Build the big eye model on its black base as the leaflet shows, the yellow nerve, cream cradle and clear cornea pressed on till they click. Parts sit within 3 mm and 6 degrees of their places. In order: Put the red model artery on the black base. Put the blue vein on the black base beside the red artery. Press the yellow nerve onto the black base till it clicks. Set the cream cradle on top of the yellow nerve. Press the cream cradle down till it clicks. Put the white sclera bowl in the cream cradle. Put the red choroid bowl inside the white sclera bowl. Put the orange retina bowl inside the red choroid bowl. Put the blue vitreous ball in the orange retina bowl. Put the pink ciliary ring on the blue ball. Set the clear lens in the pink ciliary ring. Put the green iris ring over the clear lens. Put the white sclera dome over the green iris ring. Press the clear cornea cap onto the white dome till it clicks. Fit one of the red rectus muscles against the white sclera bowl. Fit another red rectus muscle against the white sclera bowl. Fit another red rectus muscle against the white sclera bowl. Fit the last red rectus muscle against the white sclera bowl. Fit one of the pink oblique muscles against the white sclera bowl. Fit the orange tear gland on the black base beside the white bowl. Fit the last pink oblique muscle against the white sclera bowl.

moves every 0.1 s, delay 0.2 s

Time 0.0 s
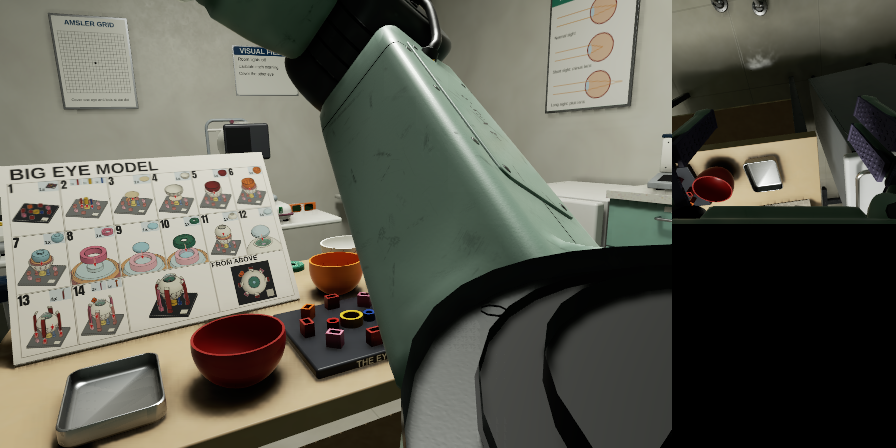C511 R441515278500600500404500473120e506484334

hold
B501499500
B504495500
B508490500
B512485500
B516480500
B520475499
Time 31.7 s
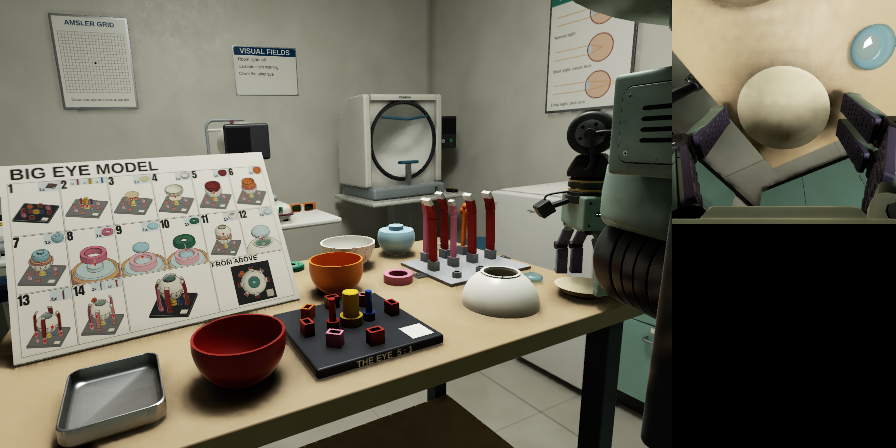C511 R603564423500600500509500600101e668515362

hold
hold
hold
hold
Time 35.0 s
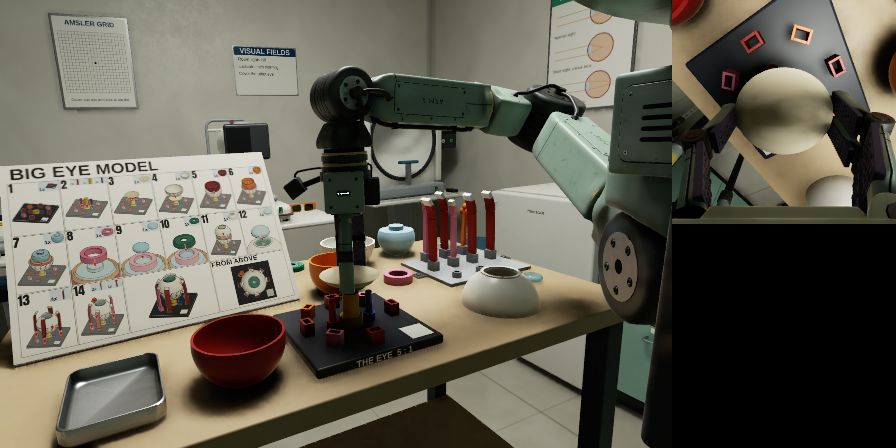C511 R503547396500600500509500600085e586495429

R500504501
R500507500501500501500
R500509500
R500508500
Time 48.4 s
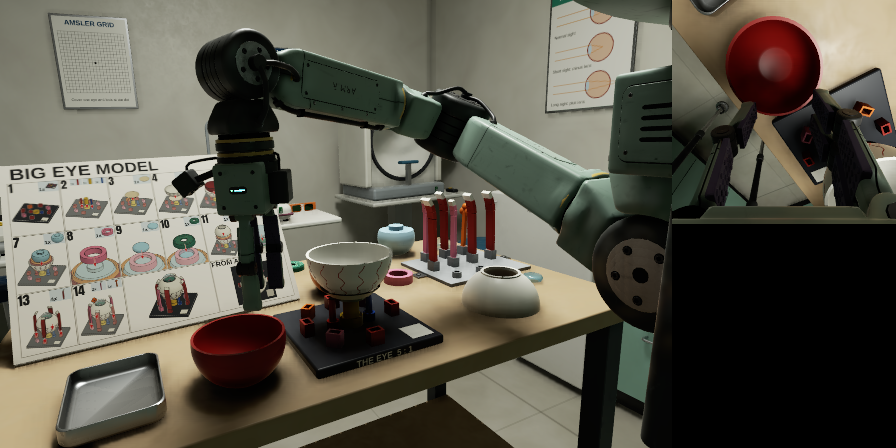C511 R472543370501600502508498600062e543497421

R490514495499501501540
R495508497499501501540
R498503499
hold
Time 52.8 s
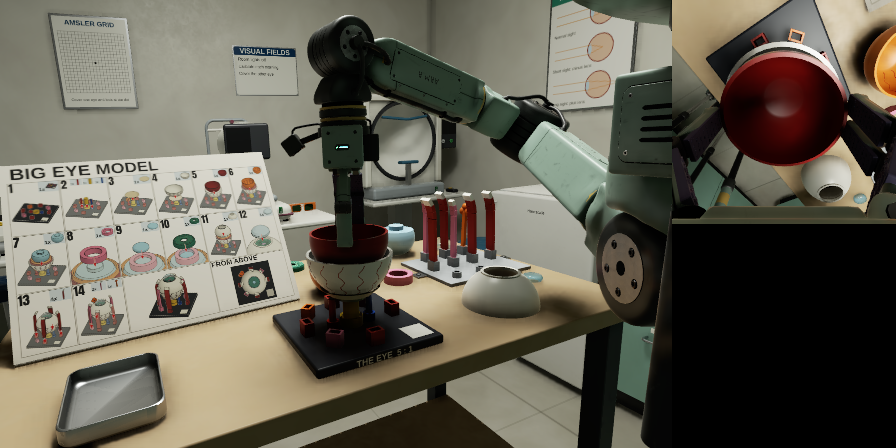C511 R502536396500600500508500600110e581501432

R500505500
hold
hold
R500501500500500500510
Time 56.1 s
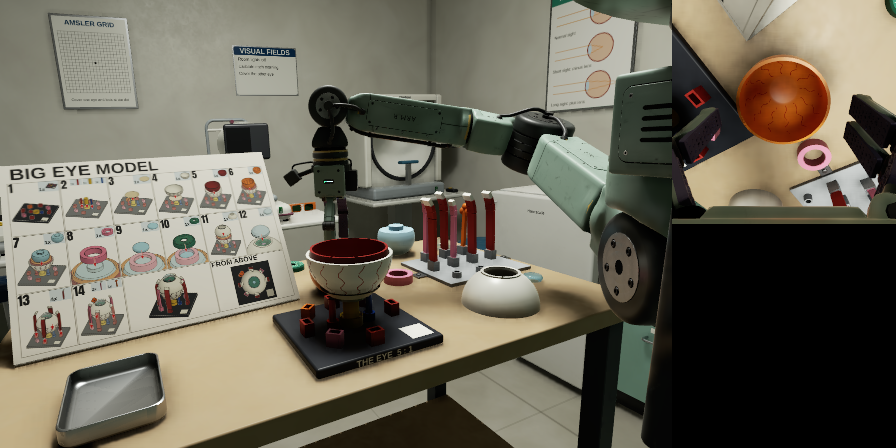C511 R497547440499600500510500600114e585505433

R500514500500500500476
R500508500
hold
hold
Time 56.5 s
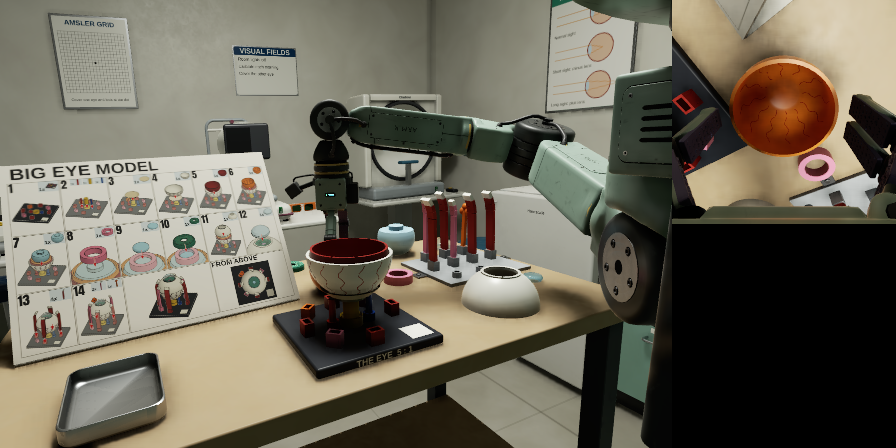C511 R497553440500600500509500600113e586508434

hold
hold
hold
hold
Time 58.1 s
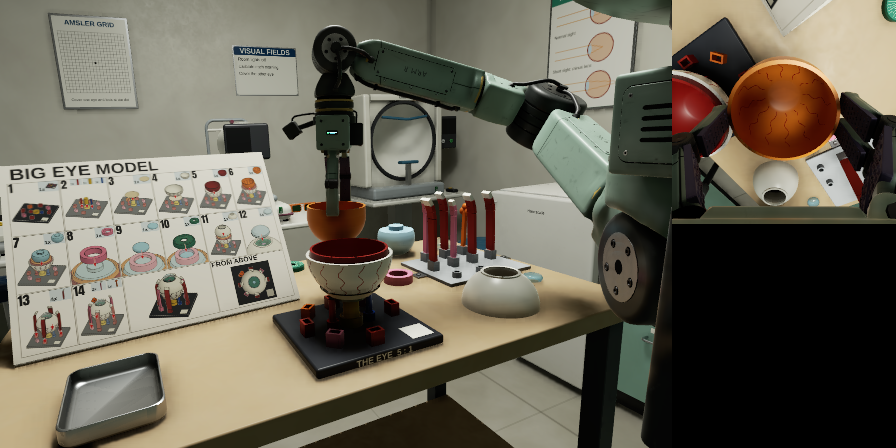C511 R499519422496600501509499600098e586490427

R506495465
R504503473499500499500
R503506478
R503509479499500498500
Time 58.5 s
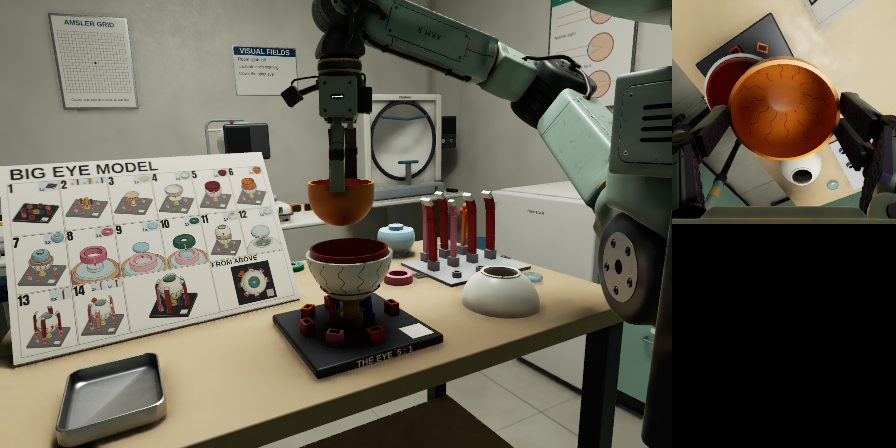C511 R501515407497600501509499600098e586485424

R503510480
R503510482499500498500
R502509485
R501506491
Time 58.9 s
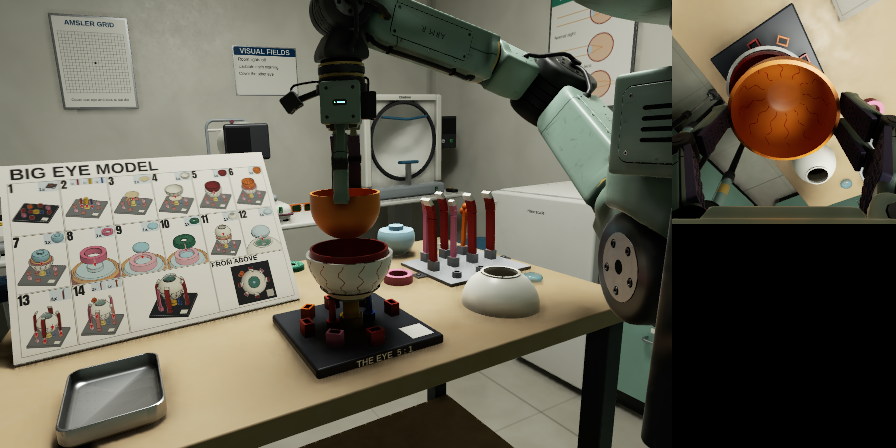C511 R502519399499600500509500600098e585485424

hold
hold
hold
R501508500e499506504
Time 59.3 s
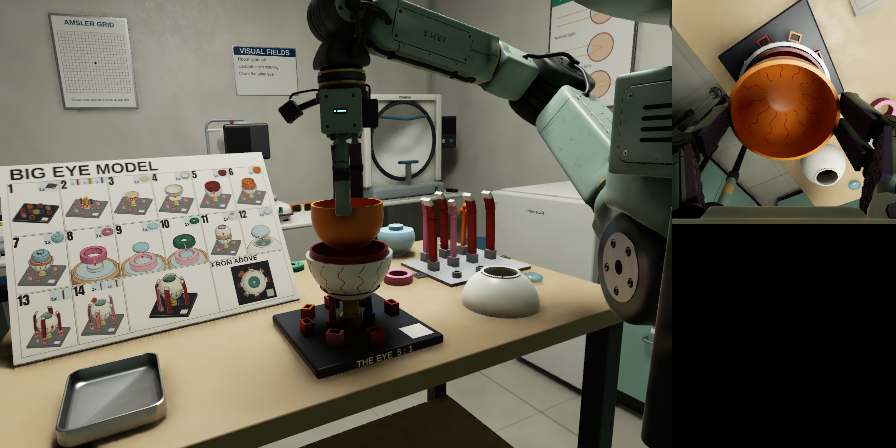C511 R502521396500600500509500600098e585485424

R501517501501500500500
R500524501
R500525501
R500521500
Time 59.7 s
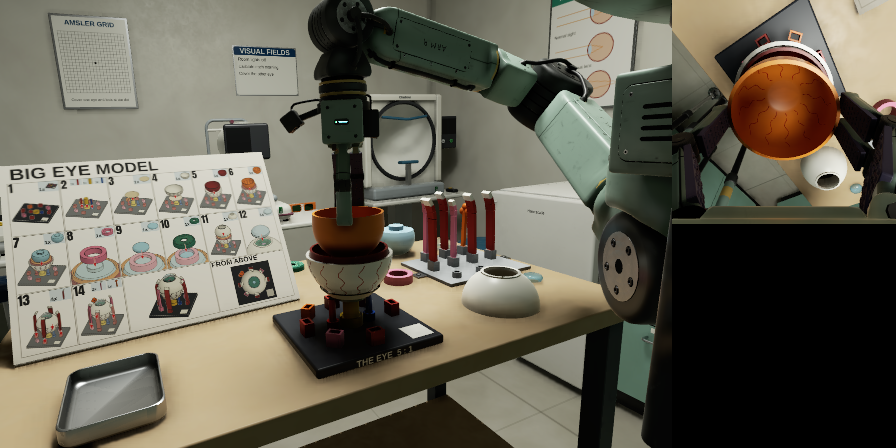C511 R503527397500600501509499600098e585487425

R500515500
R500510500
R500507500
R500504500
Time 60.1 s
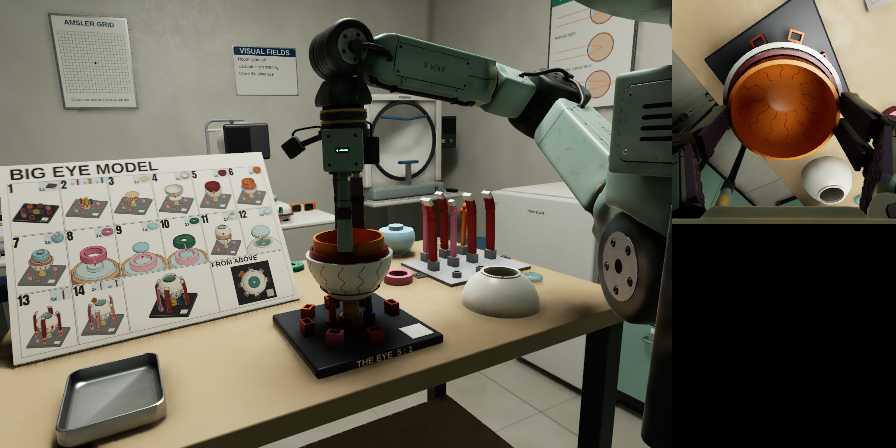C511 R503534396500600501509499600098e586490427

hold
hold
R500500500
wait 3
R500500500500500500513
hold
hold
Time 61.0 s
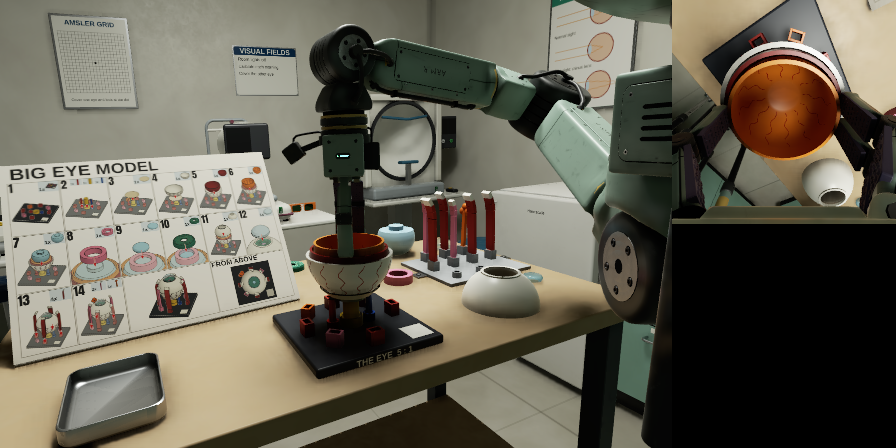C511 R503534396500600501509499600099e586490427

hold
hold
hold
hold
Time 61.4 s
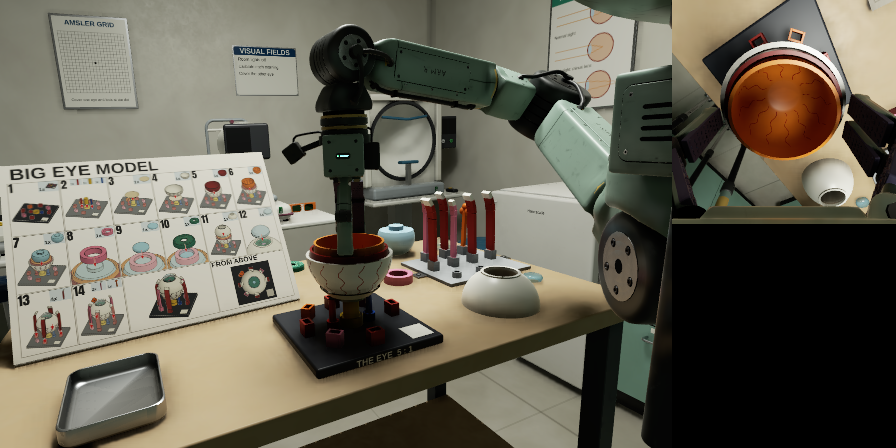C511 R503534396500600501509499600112e586490427

hold
R500492502
R501484504
R502482508
R504486512
R506490521
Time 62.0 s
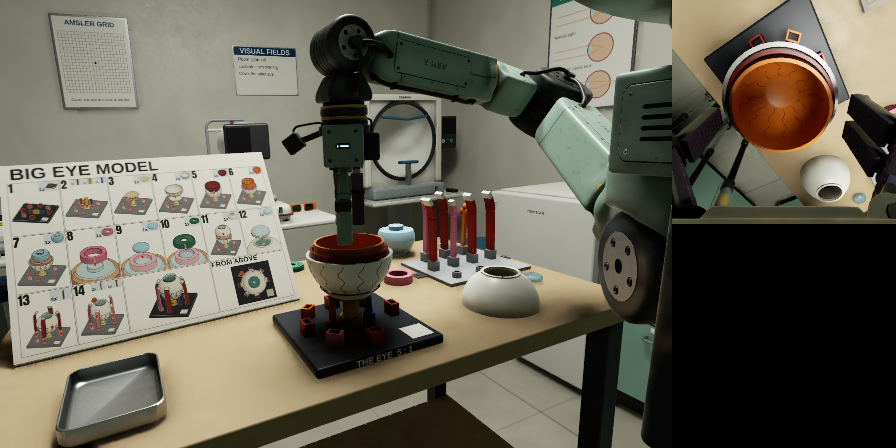C511 R503530398499600501509499600112e586489426

R508493531500500500460
R511497546500500500460
R514502556500500499460
R516506562500500499460
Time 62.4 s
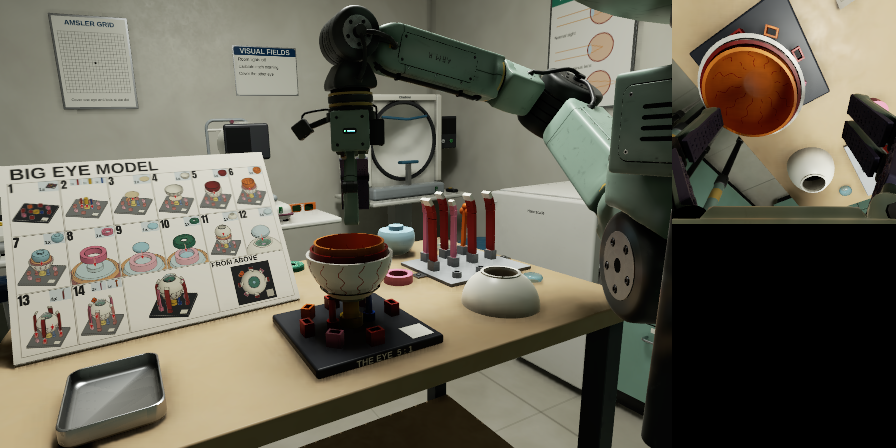C511 R507526410499600501509500600107e592491427

R517508565500500500460
R517509565501500500460
R517510566501500500467
R517510565e508508502
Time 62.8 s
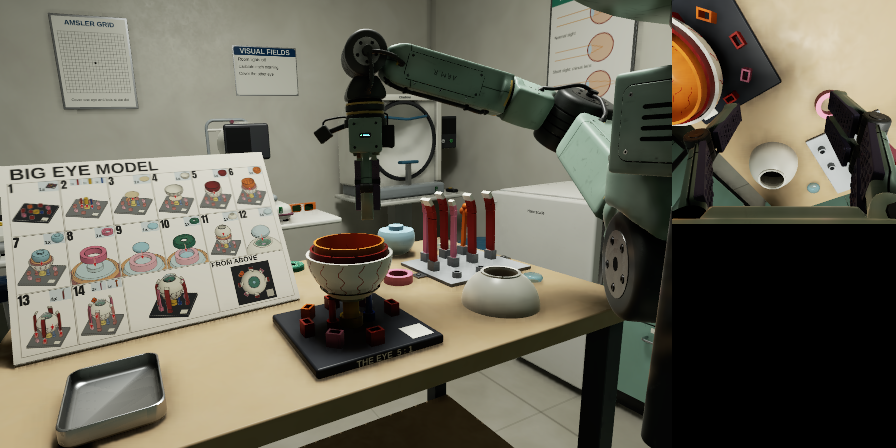C511 R515530439500600500509500600068e599498429

R517511566e507499498
R517511566
R516510565
R516511564
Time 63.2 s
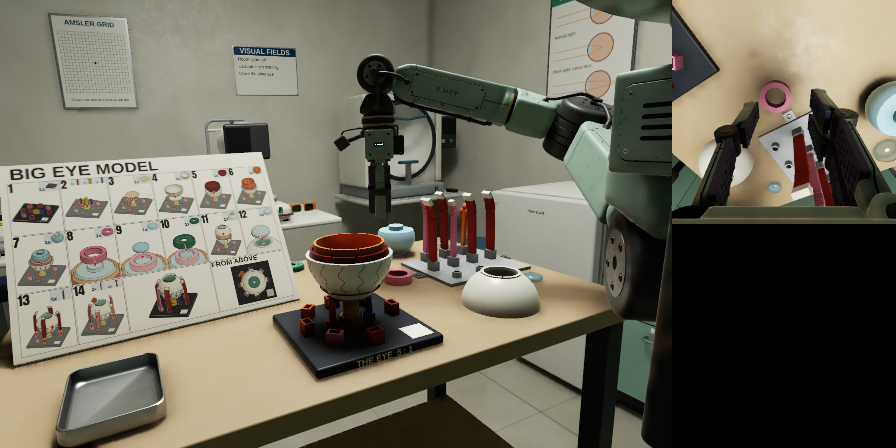C511 R523534465500600499509501600049e601500429

R515512563
R514512556
R512511549
R508508536
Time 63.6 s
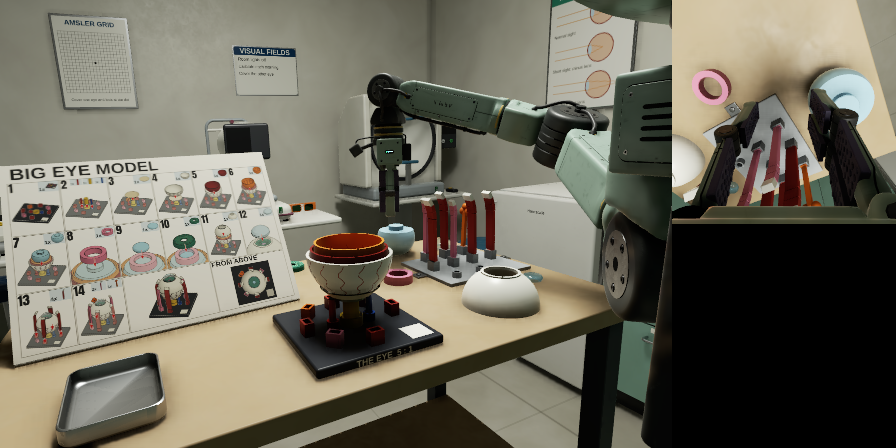C511 R531539489500600499509501600049e595504432

R505506525
R503505518
R503505516
R501503510
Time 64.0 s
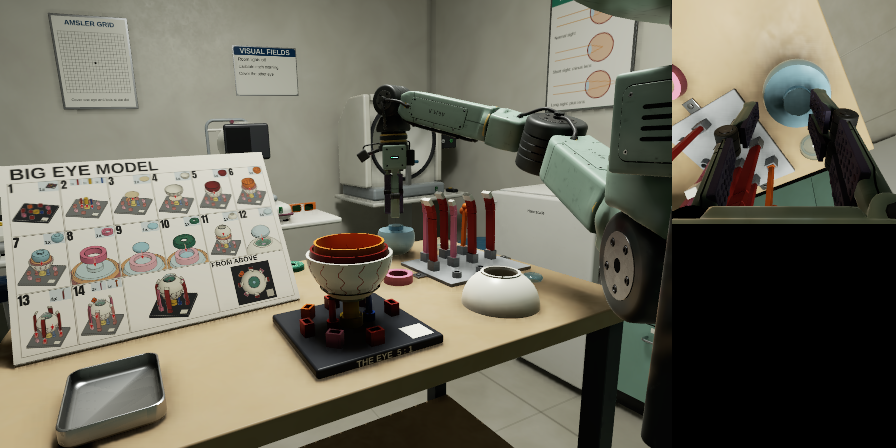C511 R533541499500600500509501600049e590506433

R500501504
hold
hold
R500509499
R500517498
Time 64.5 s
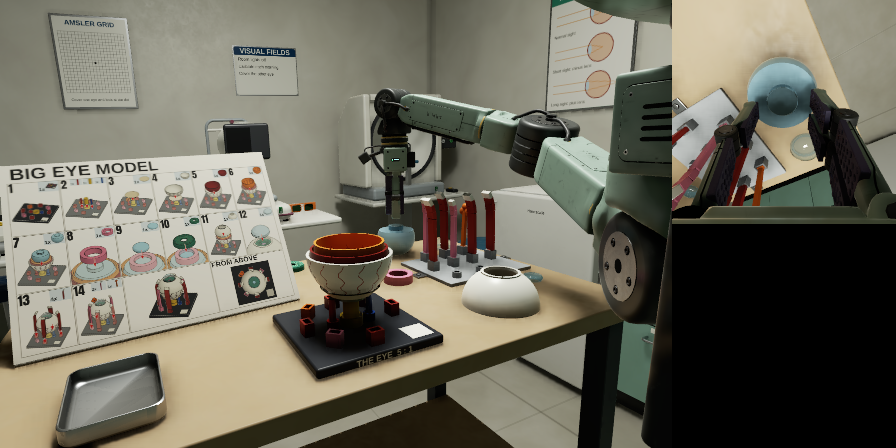C511 R534542501500600500509500600049e588506433

R500519499
R500514500500501500474
R500508499
hold
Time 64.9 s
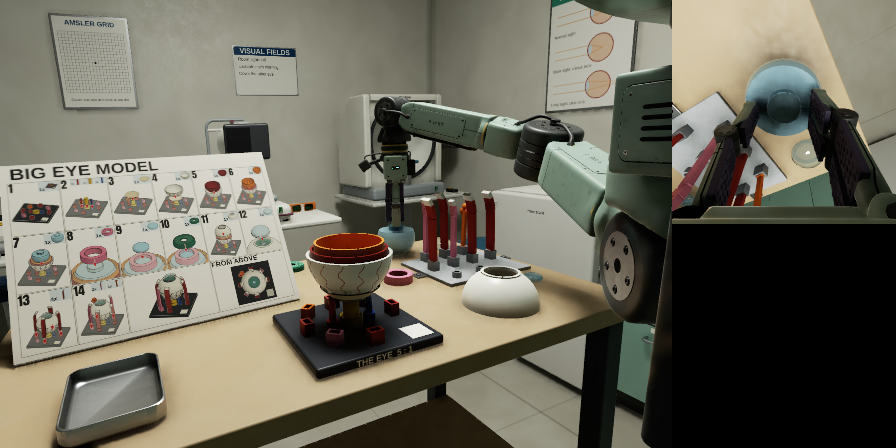C511 R534548501500600500509500600049e591509434

R500500500
hold
hold
hold
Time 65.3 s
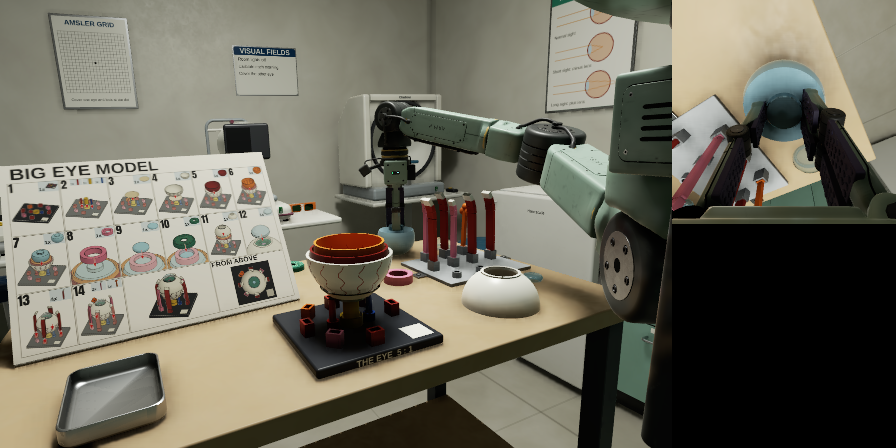C511 R534549501500600500510500600034e591510434

hold
R500498500
R499491498
R499483495
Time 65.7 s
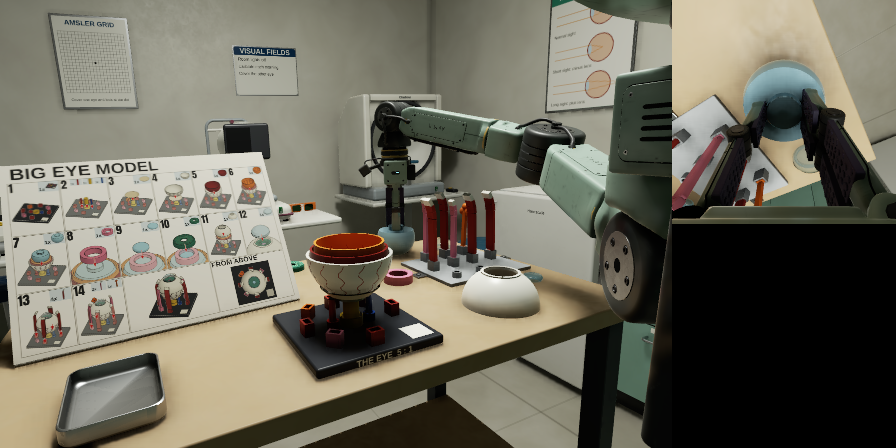C511 R534549501500600500509500600034e591510434

R498479492
R497479488
R495478478
R492475468500500501500
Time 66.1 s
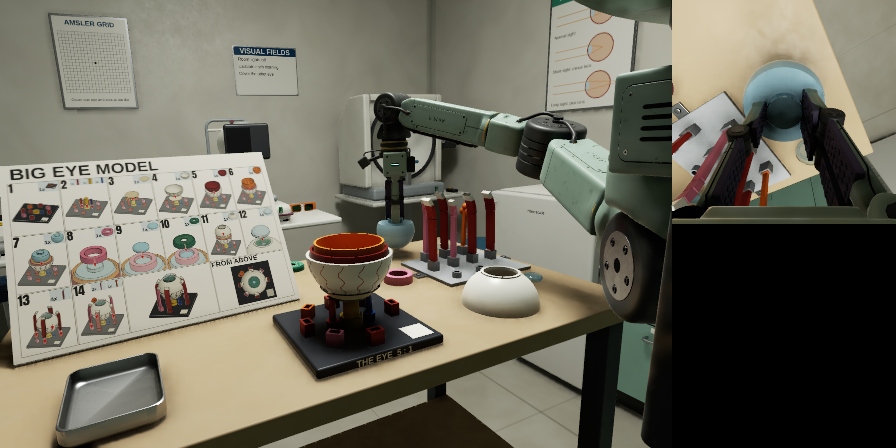C511 R532542497500600500510500600034e591506433

R489472455
R486470444500499502500
R485471438500499502500
R485472437499500502500
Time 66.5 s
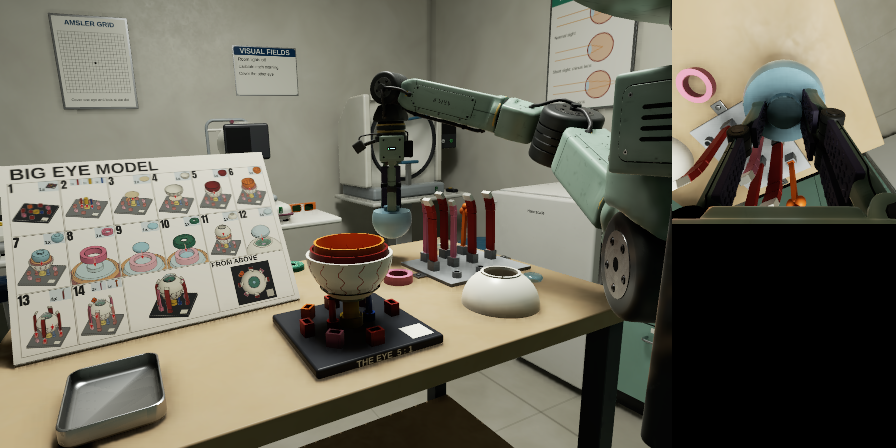C511 R527531478498600502509498600034e598501430

R485474437499500502500
R484475437499500502500
R484475437499500502500
R483475435
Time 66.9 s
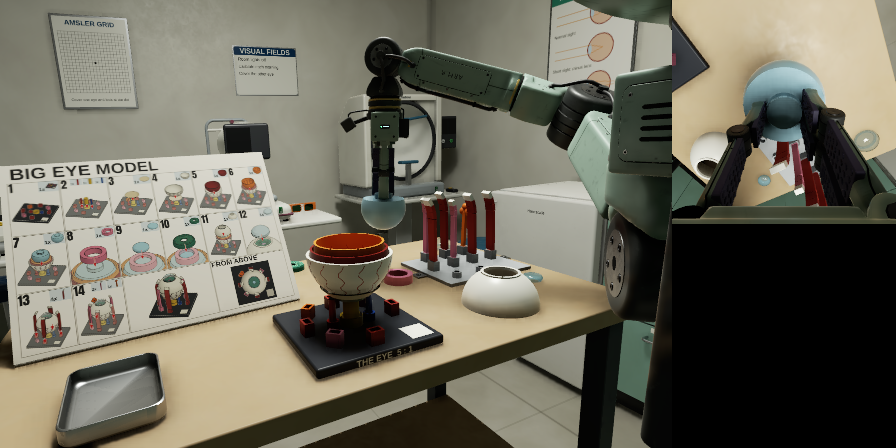C511 R521522456496600502509498600034e602494426

R484477436499500502500
R483478435
R483482435
R482486434e476493500
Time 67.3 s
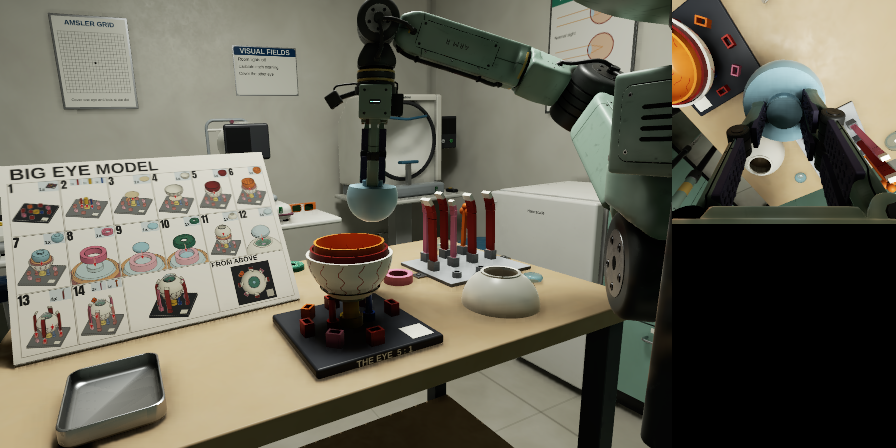C511 R513513430493600502509499600034e601486422

R483495439499500498500e472498503
R485504450499500497500e473496501
R489509463499500497500e477499502
R492509473499500497500e478507506
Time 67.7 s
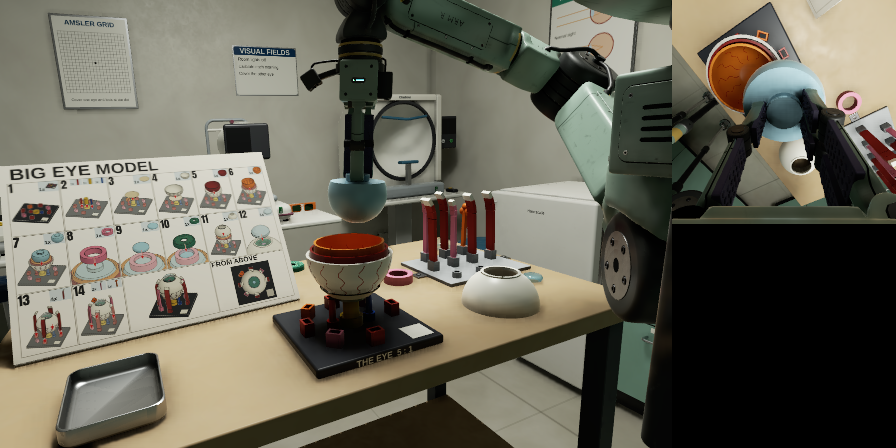C511 R505511404496600502509499600034e591483422

R494509481499500497500e481508506
R494508486e486502502
R497504491500500499500
R499501496
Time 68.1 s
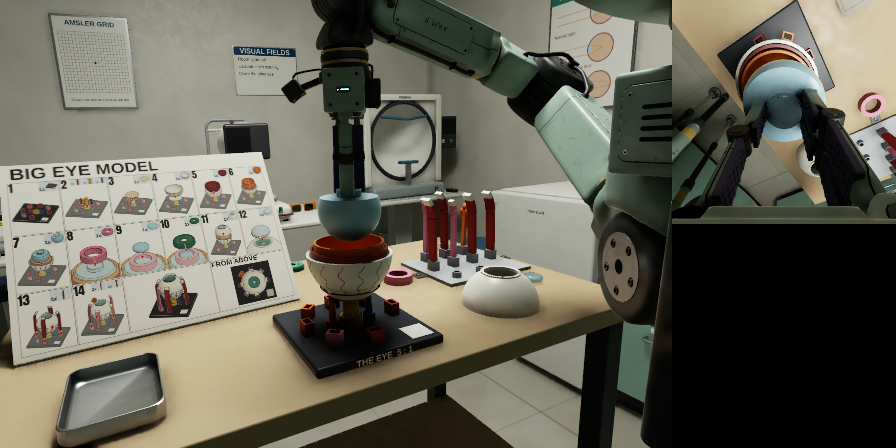C511 R502515397500600501509499600034e583485424

hold
hold
R500507501499500500500
R501515501
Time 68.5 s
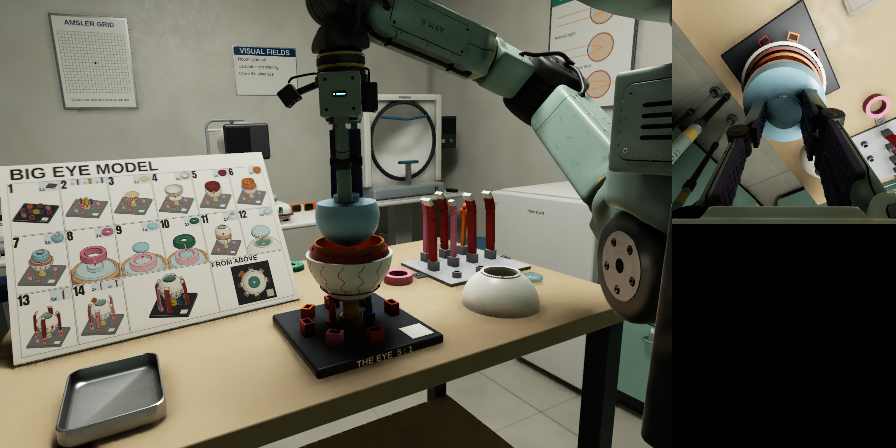C511 R502516396500600501509499600034e583484424

R501523501
R500525500
R500520500
R500514500
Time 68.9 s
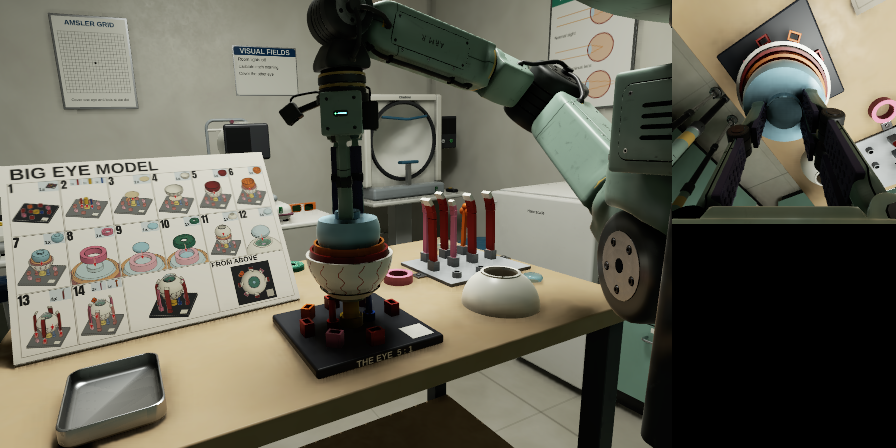C511 R502524397500600500509500600034e584488426

R500509500
R500506499
hold
hold
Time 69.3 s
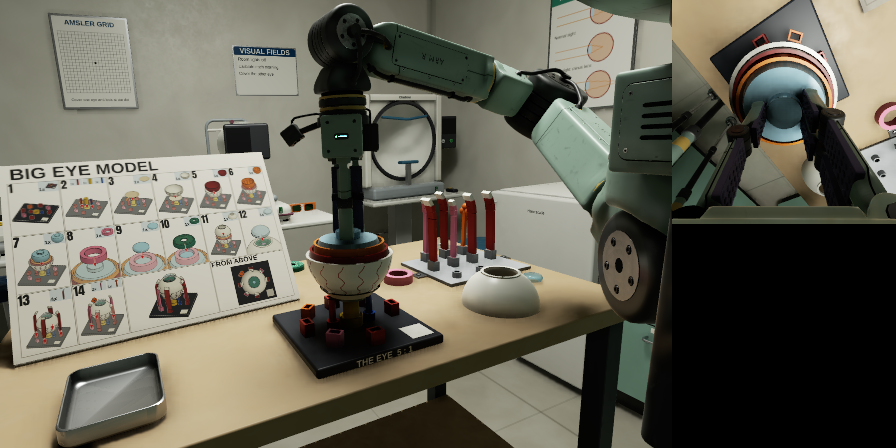C511 R502529396500600500509500600034e584490427

hold
R500501500499500500514
hold
hold
hold
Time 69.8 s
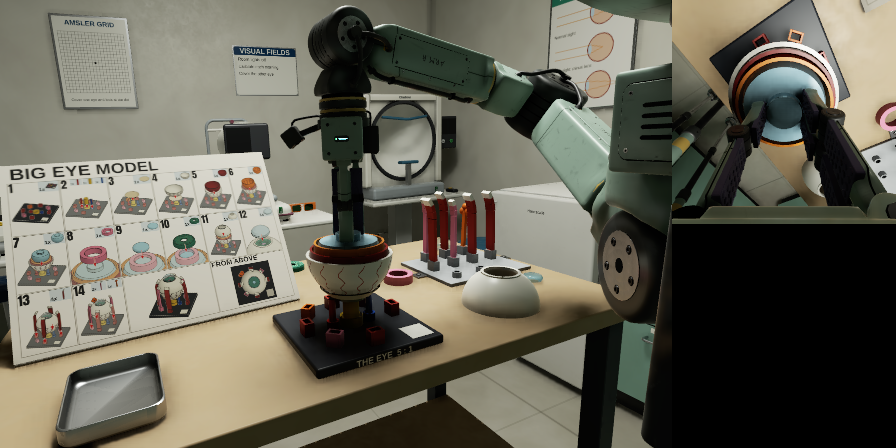C511 R502529396500600499509501600039e585490427

hold
hold
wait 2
R501490501
R502482503500499500500
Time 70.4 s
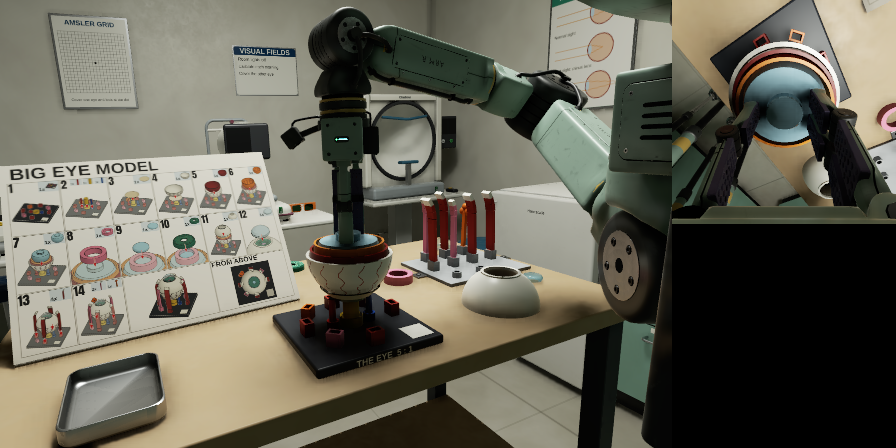C511 R502529396500600499509501600048e585491427

R503481507
R505487511500498499500
R510492520500497499500
R515497530501495500524
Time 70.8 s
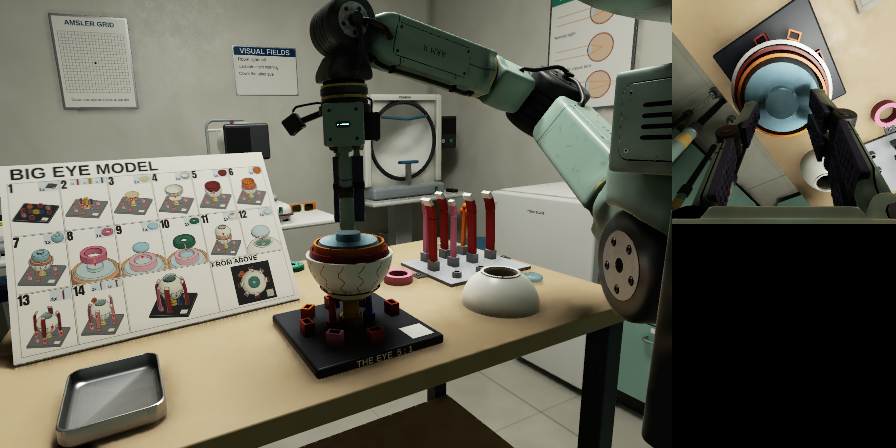C511 R503523398500600499508501600048e586489426

R520507543501494500500
R523518552500493500500
R524529557500492500500e536521503
R523535556500492500500e535519501
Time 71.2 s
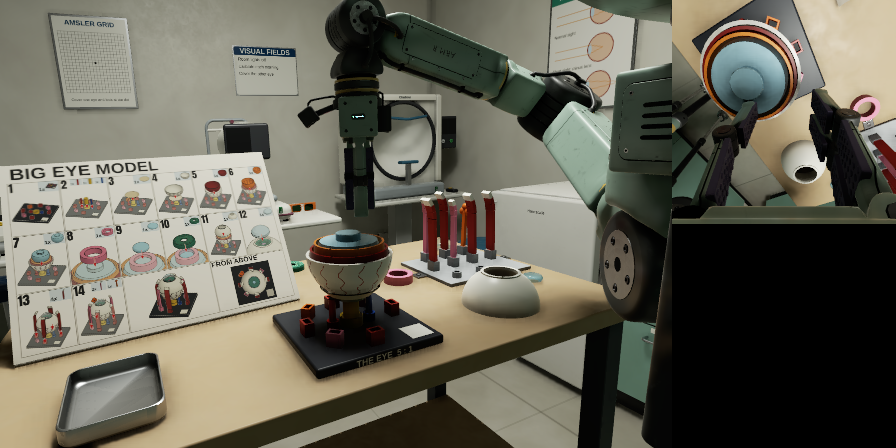C511 R512525414500600500500500600063e595496429

R521539553501493500500e532512497
R519543550501494500500e527514498
R517541545501495500500
R514536537501495500500
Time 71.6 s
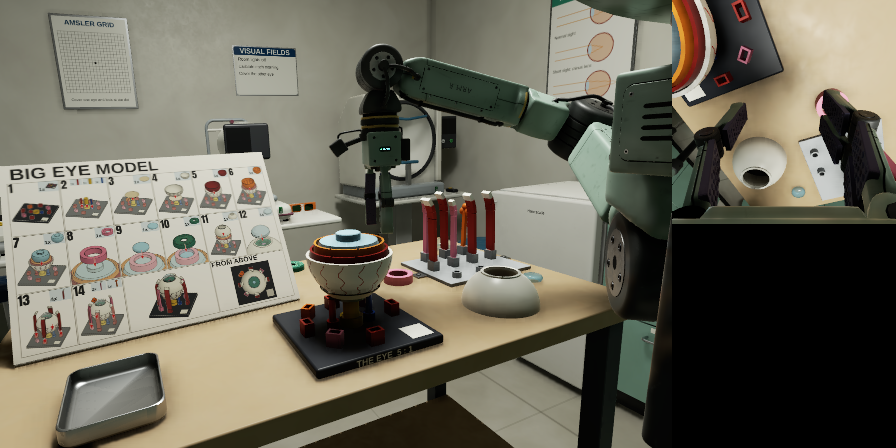C511 R520538434500600499491501600072e608503428

R510527527501496500500
R507520519
R504515514501498500500
R504513511
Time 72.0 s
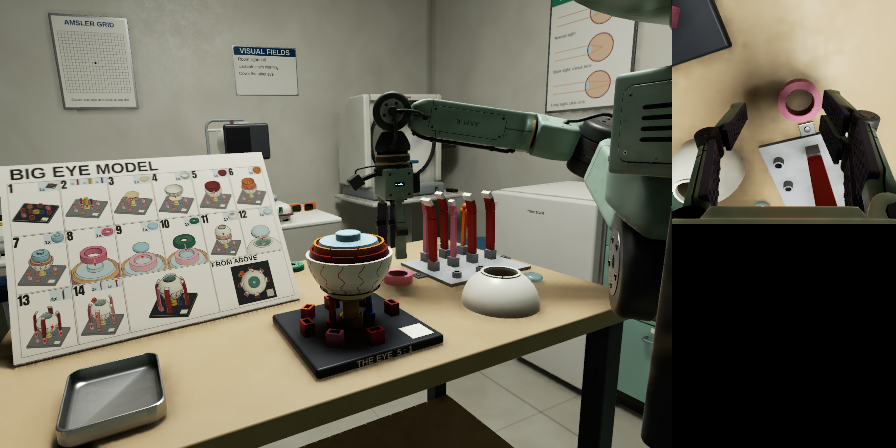C511 R526552447500600499484501599072e612510429

R502508507
R501503503
hold
hold
